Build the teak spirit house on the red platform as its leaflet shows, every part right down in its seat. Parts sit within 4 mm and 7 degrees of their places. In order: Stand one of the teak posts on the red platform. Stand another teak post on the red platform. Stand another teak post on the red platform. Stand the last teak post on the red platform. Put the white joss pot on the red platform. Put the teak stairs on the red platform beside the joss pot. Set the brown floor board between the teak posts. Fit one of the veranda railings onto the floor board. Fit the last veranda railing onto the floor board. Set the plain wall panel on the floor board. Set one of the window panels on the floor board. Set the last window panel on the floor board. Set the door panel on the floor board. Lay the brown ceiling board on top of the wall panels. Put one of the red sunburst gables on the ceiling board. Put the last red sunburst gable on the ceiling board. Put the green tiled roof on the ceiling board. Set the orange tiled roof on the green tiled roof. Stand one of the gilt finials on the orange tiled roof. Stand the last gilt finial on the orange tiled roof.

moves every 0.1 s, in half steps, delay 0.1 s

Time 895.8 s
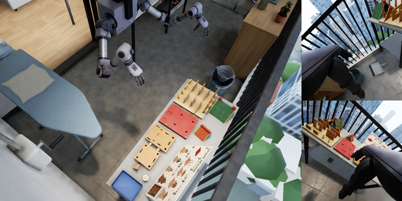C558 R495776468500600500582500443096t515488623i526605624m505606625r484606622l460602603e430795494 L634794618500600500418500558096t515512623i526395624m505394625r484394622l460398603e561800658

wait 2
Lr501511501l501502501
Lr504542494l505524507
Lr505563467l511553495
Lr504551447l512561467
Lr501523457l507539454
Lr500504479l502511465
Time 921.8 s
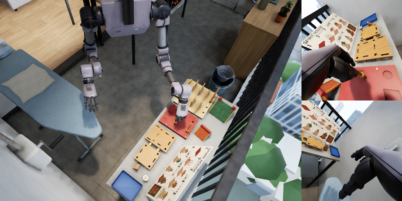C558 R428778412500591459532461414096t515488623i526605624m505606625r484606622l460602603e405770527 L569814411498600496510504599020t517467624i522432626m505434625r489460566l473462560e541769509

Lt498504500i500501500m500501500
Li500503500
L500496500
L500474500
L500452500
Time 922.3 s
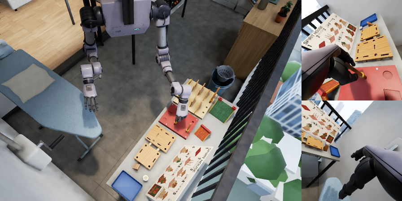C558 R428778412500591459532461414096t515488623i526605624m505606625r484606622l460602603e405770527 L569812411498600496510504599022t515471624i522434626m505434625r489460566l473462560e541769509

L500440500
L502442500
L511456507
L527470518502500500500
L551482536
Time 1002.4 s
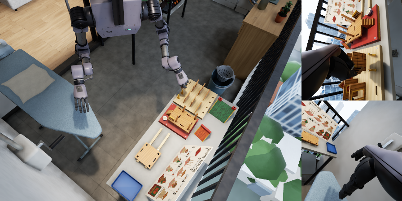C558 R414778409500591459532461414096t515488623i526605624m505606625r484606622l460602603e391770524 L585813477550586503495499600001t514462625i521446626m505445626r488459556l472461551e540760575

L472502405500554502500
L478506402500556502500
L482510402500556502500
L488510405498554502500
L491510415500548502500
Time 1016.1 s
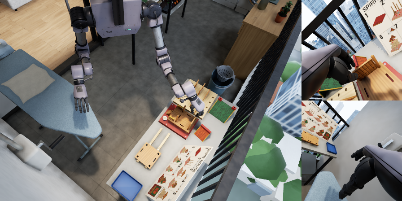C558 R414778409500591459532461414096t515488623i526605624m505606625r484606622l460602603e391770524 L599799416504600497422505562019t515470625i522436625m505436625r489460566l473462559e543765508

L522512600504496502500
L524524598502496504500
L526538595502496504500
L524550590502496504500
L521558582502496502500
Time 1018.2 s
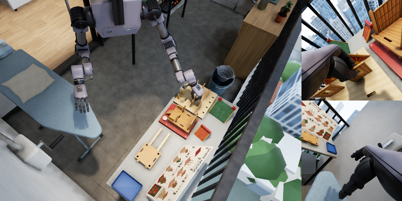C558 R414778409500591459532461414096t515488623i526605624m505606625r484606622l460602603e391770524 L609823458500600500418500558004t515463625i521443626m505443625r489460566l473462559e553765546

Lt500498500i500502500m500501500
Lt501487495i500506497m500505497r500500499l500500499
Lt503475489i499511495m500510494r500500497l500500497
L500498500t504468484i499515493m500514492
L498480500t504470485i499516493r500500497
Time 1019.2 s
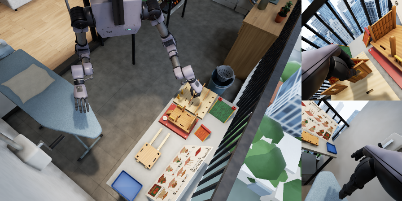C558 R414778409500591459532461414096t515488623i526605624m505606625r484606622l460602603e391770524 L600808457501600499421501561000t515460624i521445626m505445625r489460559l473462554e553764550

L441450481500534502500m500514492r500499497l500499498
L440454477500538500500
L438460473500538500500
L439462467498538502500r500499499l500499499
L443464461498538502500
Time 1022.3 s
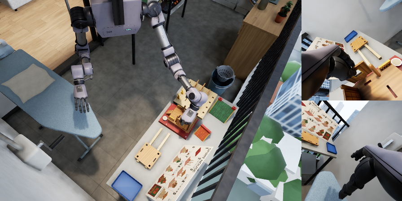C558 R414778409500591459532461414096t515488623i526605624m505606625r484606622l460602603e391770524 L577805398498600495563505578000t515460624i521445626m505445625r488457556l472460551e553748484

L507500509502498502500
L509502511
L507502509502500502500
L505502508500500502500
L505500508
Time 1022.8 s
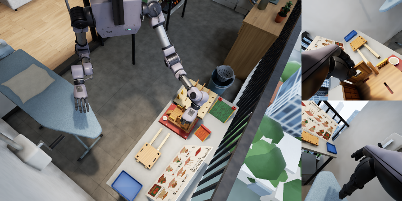C558 R414778409500591459532461414096t515488623i526605624m505606625r484606622l460602603e391770524 L578805400496600496562506578000t515460624i521445626m505445625r488457556l472460551e554748486

L507502511
L507500511
L505502506
L502504502
L500506498
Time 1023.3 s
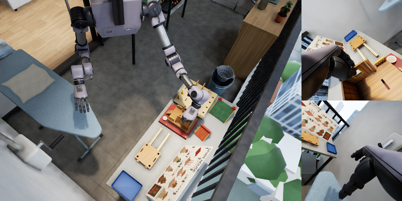C558 R414778409500591459532461414096t515488623i526605624m505606625r484606622l460602603e391770524 L580805402496600496562506578000t515460624i521445626m505445625r488457556l472460551e555749488

L500506498
L500506500
L500508500
hold
hold
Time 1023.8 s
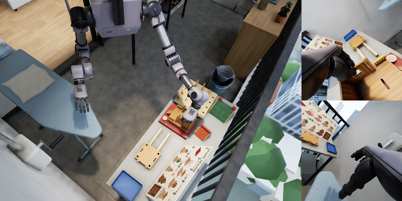C558 R414778409500591459532461414096t515488623i526605624m505606625r484606622l460602603e391770524 L580807402496600496562506578000t515460624i521445626m505445625r488457556l472460551e555748487

hold
hold
L500506500
L500510500
hold
L500502500
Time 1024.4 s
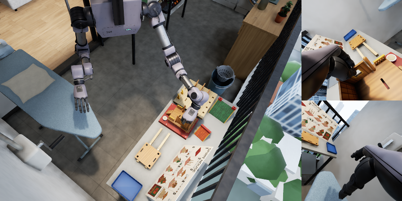C558 R414778409500591459532461414096t515488623i526605624m505606625r484606622l460602603e391770524 L580809402496600496562506578000t515460624i521445626m505445625r488457556l472460551e555748486

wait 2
Lt502485495i499509497m500507497
Lt501500500i500501500m500501500
Lt500501500i500499500m500499500
hold
Lt500500499i500499499m500499499
Li500499500m500499500
Lt500504500i500495500m500495500
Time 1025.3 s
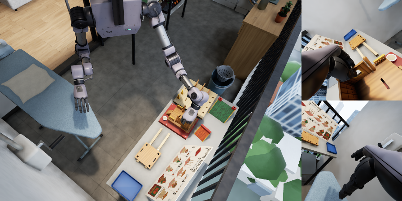C558 R414778409500591459532461414096t515488623i526605624m505606625r484606622l460602603e391770524 L580809402496600496562506578005t515463624i521442625m505443625r488457556l472460551e555748486

Lt500509500i501492500m500492500r500502504l500501504
Lt500508500i501494500r500501505l501502505
L500500500t500505500i500497500m500497500r500501505l501502506
Lt500501500r500501505l500501504
Lr500501504l500500503
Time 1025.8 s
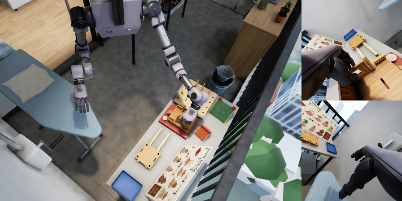C558 R414778409500591459532461414096t515488623i526605624m505606625r484606622l460602603e391770524 L580809402496600496562506578020t515471624i522436626m505436625r488458562l473462558e555748487

L500486500r500501504
L500464500l500500501
L502440504500492500500
L503424512502478502500
L508420529502468502500
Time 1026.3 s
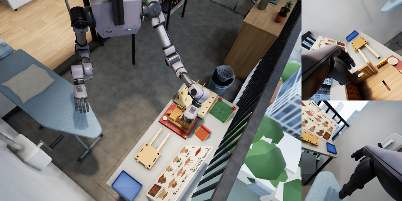C558 R414778409500591459532461414096t515488623i526605624m505606625r484606622l460602603e391770524 L580797403496600496556506583020t515470624i522436626m505436625r489459566l473462559e556751492

L514422547502464500500
L521432564502464500500
L528442577502462500500
L531458583502462502500
L536468591502460502500
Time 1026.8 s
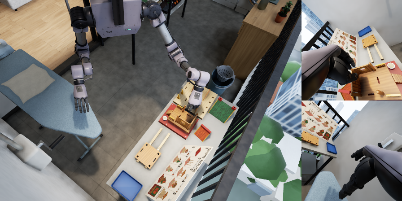C558 R414778409501591459532461414096t515488623i526605624m505606625r484606622l460602603e391770524 L586780420498600496524504597020t515470624i522436626m505436625r489459566l473462559e566756517

L543484590502462502500
L548496590502462500500
L551508585502462500500
L553518581502462500500
L558530575502464500500
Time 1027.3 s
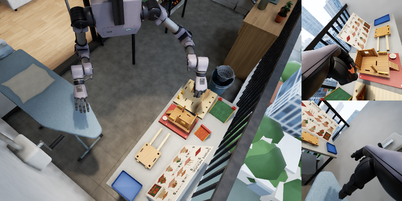C558 R414778409501591459532461414096t515488623i526605624m505606625r484606622l460602603e391770524 L599779444499600497488503599019t515470624i522436626m505436625r489459566l473462559e583740550

L558538571502464502500
L556548569500462502500
L553552567500462500500
L549558564502462500500
L549560564502462500500
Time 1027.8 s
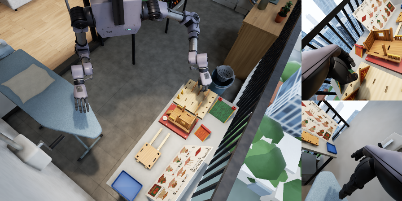C558 R414778409501591459532461414096t515488623i526605624m505606625r484606622l460602603e391770524 L614792463499600498455501589019t515470624i522436626m505436625r489459566l473462559e590722564

L545564566502462500500
L542566568502462498500
L540568568502462498500
L537566563502462498500
L531560555502468500500
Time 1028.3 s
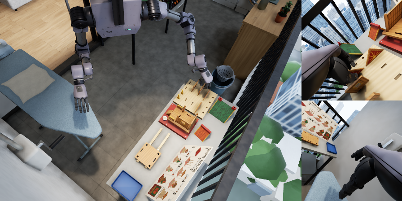C558 R414778409500591459532461414096t515488623i526605624m505606625r484606622l460602603e391770524 L626810480500600500426500568019t515470624i522436626m505436625r489459566l473462559e582732570

L523554542502474500500
L514548525500484498500
L503542508500494498500
L500532502
hold
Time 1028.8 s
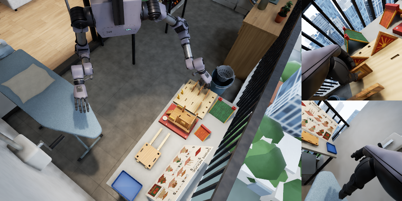C558 R414778409500591459532461414096t515488623i526605624m505606625r484606622l460602603e391770524 L629822487500600500418500558019t515470624i522436626m505436625r489459566l473462559e573743568

hold
L500500500
hold
Lt500497500i500504499m500503500
Lt500496500i499506499m500504500
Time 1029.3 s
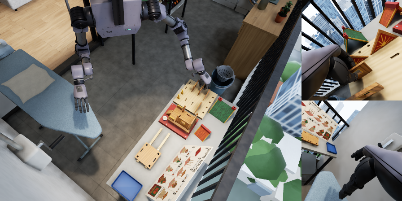C558 R414778409500591459532461414096t515488623i526605624m505606625r484606622l460602603e391770524 L629823487500600500419500558018t515470624i522436625m505437625r489459566l473462559e573744568

Lt500496500i500505500m500504500
Lt500496500i500503500m500504500
Lt500496500i500504500m500504500
Lt500496500i500504500m500504500
Lt500496500i500504500m500504500
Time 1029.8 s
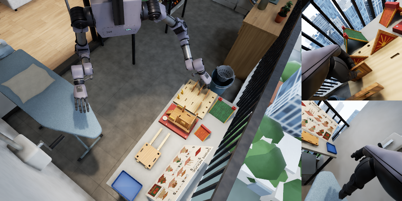C558 R414778409500591459532461414096t515488623i526605624m505606625r484606622l460602603e391770524 L629823487500600500419500558005t515464624i521443625m505443625r489459566l473462559e573744568

Lt500496500i500504500m500504500
Lt500499500i500501500m500500501
L500500500t501489496i500505498m500504498r500500499l500500499
Lt503477490i499510495m500509494r500500497l500500497
Lt504470485i499515493m500514491
L500490498500502500500t504472486r500500497
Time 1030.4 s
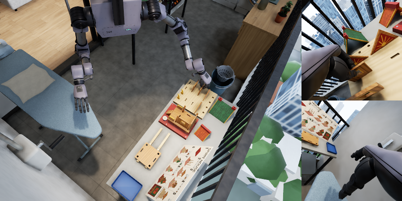C558 R414778409500591459532461414096t515488623i526605624m505606625r484606622l460602603e391770524 L629823487500600500419500558001t515461624i521445625m505445625r489459564l473462557e573744568

L500470498500506500500i499516493m500514493r500500497l500500498
L497452488500518500500l500500498
L493444467500534500500r500500497l500500498
L483442444498550500500l500499498
L474442432498558502500r500499497l500499498
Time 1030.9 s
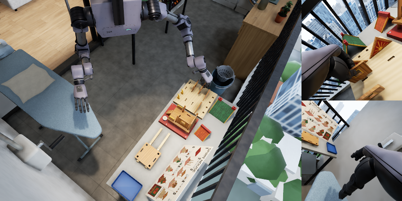C558 R414778409500591459532461414096t515488623i526605624m505606625r484606622l460602603e391770524 L628812482501600500431501572000t515460623i521445625m505446625r489459560l473462554e582731569

L466448429498562502500
L456452426498562500500r500499498l500499498
L446460427498562500500
L438470432498562500500r500499499
L434482430498564500500
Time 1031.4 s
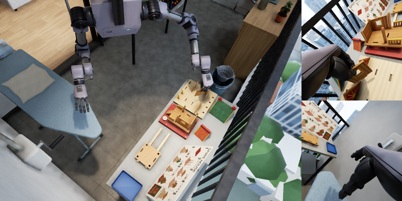C558 R414778409500591459532461414096t515488623i526605624m505606625r484606622l460602603e391770524 L616800462500600498481502598000t515460623i521445625m505446625r488458557l472461552e587730560

L438494424498564500500
L445504415498564500500
L456512408498564500500
L466516407498564500500
L471516411498560498500
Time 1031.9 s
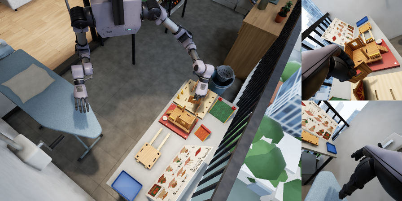C558 R414778409500591459532461414096t515488623i526605624m505606625r484606622l460602603e392770524 L602800441499600496539504592000t515460623i521445625m505446625r488457556l472461551e576750531

L478516426498546498500
L486516451498524500500
L494514475
L499508492
L500502498500500498500
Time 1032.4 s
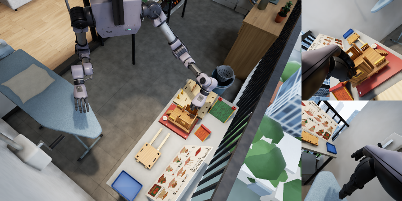C558 R414778409500591459532461414096t515488623i526605624m505606625r484606622l460602603e391770524 L597804426498600495563505578000t515460623i521445625m505446625r488457556l472461551e570751511

hold
hold
hold
L498500496500500502500
L495502492502500504500
L493502487
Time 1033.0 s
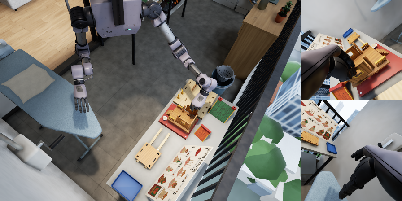C558 R414778409500591459532461414096t515488623i526605624m505606625r484606622l460602603e391770524 L597804426497600495563505578000t515460623i521445625m505446625r488457556l472461551e569751510

L493502487500500502500
L493502489t503474488i499517493m500514492l500499499
L493502491
L496502496
L500504498
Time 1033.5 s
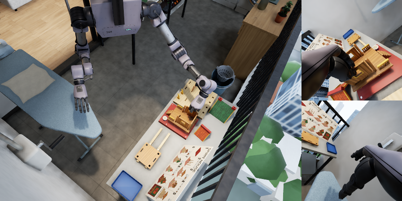C558 R414778409500591459532461414096t515488623i526605624m505606625r484606622l460602603e391770524 L595805423496600495563506578000t515460624i521445625m505446625r488457556l472460551e568751507

L502504500
L500506500
L500508500
L500508500
hold
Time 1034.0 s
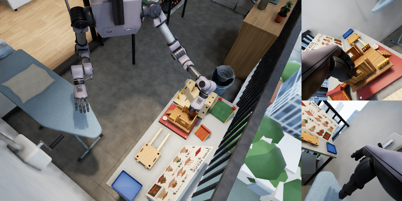C558 R414778409500591459532461414096t515488623i526605624m505606625r484606622l460602603e391770524 L595807423496600495563506578000t515460624i521445625m505446625r488457556l472460551e567751506

hold
hold
L498506500
L498512498
hold
L500502498500500498500
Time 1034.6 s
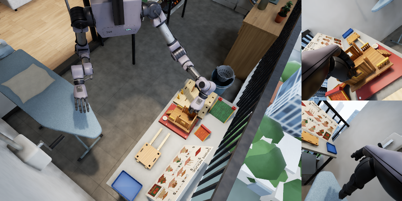C558 R414778409500591459532461414096t515488623i526605624m505606625r484606622l460602603e391770524 L595808423496600495563506578000t515460624i521445625m505446625r488457556l472460551e567751505

hold
hold
L500502502
Lt502483494i499510496m500508496
Lt500497499i500502499m500502499
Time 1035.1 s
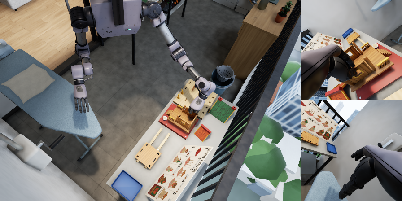C558 R414778409500591459532461414096t515488623i526605624m505606625r484606622l460602603e391770524 L595808423497600496563506578000t515460624i521445625m505446625r488457556l472460551e567752506

Lt500501500i500499500m500499500
hold
Li500499500m500499500
Lt500500499i500499500m500499500
Lt500503500i500496500m500496500
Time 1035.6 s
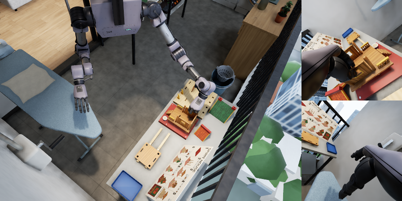C558 R414778409500591459532461414096t515488623i526605624m505606625r484606622l460602603e391770524 L595809423497600496563505578004t515463624i521443626m505444625r488457556l472460551e567752506

Lt500508500i501492500m500492500r500501504l500502503
Li501493500m500493500r500502506l500501504
Li500496500m500496500r500502507l500501505
Lt500501500r500501505l500501505
Lr500501504l500501504
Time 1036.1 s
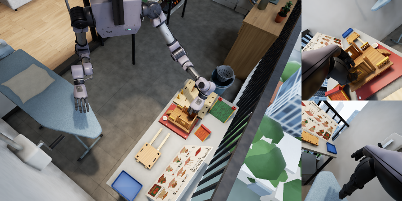C558 R414778409500591459532461414096t515488623i526605624m505606625r484606622l460602603e391770524 L595809423497600496563505578019t515470624i522436625m505436625r489460563l473461555e567752506

L500490500l500501503
L500470500
L502454504502494500500
L503454512502482500500l500500501
L506462529502472500500
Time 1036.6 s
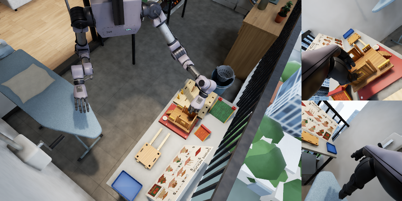C558 R414778409500591459532461414096t515488623i526605624m505606625r484606622l460602603e391770524 L595802423497600496560505580019t515470624i522436625m505436625r489460566l473462559e569752511

L506474545502468500500
L509484555500464500500
L511494559500462500500
L511500559502464502500
L513502559502464502500
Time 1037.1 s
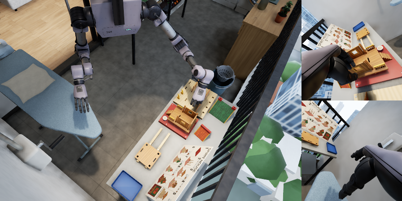C558 R414778409501591459532461414096t515488623i526605624m505606625r484606622l460602603e391770524 L597796436499600497532503595019t515470624i522436625m505436625r489460566l473462560e575751536

L515506559502464500500
L517510560500464500500
L517512558500462500500
L519514556502464500500
L521516556502464500500
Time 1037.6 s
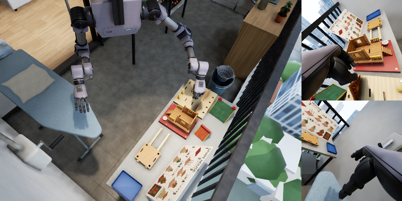C558 R414778409501591459532461414096t515488623i526605624m505606625r484606622l460602603e391770524 L602799454500600498494502600019t515470624i522436625m505436625r489460566l473462560e580741557

L524518552500464500500
L524520552500464500500
L524522552502462500500
L524524552502462500500
L522524552500464500500
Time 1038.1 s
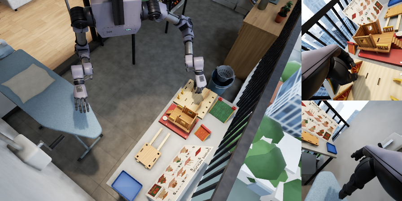C558 R414778409501591459532461414096t515488623i526605624m505606625r484606622l460602603e391770524 L608804466500600499464501593019t515470624i522436625m505436625r489460566l473462560e581733568

L519526554500464500500
L519526554502462500500
L517526554502462500500
L516524554500464500500
L513526555500464500500
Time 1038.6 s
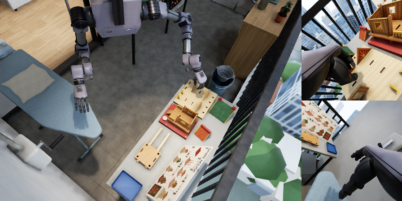C558 R414778409500591459532461414096t515488623i526605624m505606625r484606622l460602603e391770524 L613810481500600499435501576019t515470624i522436625m505436625r489460566l473462560e579730575

L514526553502464500500
L512524549502470500500
L508522543500484500500
L507526533500494500500
L503532516
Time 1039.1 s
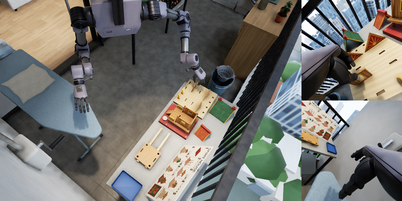C558 R414778409500591459532461414096t515488623i526605624m505606625r484606622l460602603e391770524 L617817494500600500418500558019t515470624i522436625m505436625r489460566l473462560e576731579

L500532502
L498518498
L500506500
hold
hold
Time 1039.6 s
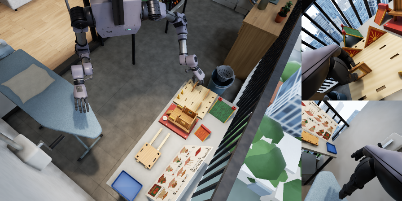C558 R414778409500591459532461414096t515488623i526605624m505606625r484606622l460602603e391770524 L617822495500600500418500558019t515470624i522436625m505436625r489460566l473462560e572737579

Lt500499500i500503500m500502500
Lt500496501i499505500m500504501
Li499506500
Lt500496500i499506500m500505500
Lt500494500i499506500m500506500
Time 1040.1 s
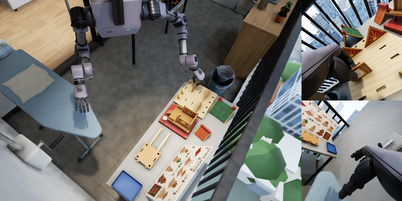C558 R414778409500591459532461414096t515488623i526605624m505606625r484606622l460602603e391770524 L617822495500600500418500558010t515466625i521442626m505440626r489460566l473462560e572737579

Lt500494500i499506500m500506500
Li499506500m500506500
Lt501496498i500503498m500502498
L500500500t502484494i499509496m500507496r500499498l500500498
Lt504472487i499513493m500511493r500500497
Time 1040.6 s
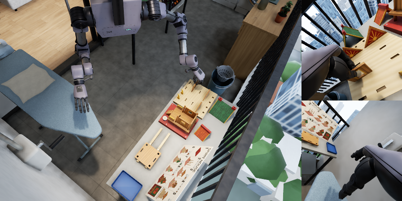C558 R414778409500591459532461414096t515488623i526605624m505606625r484606622l460602603e391770524 L617822495500600500418500558002t515463625i521446626m505446625r489460565l473462559e572737579

L500492500t504469485i499516493m500513493l500500497
L500474500m500514492r500500497
L495456494i499517493r500500497l500500498
L482448478l500500498
L463448461500502500500i499518492r500500497l500500498
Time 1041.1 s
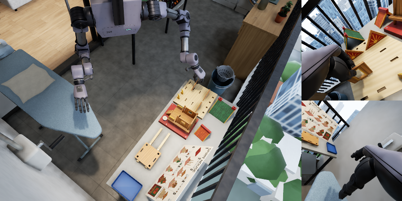C558 R414778409500591459532461414096t515488623i526605624m505606625r484606622l460602603e391770524 L615814493500600500418500558000t514461624i521446626m505446625r489460561l473462556e579727579

L446450445
L435452436500502498500r500499497l500499498
L429460434
L423462433500502498500
L419466435r500499499l500499498
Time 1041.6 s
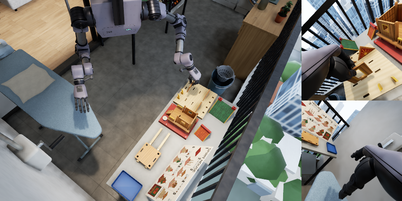C558 R414778409500591459532461414096t515488623i526605624m505606625r484606622l460602603e391770524 L598802477502600500419502559000t514461624i521446626m505446625r488459557l473461553e567746574

L419468435498502500500
L421472433498502500500
L430476430500502498500r500499499l500499499
L437482420500502498500
L448486409500502498500
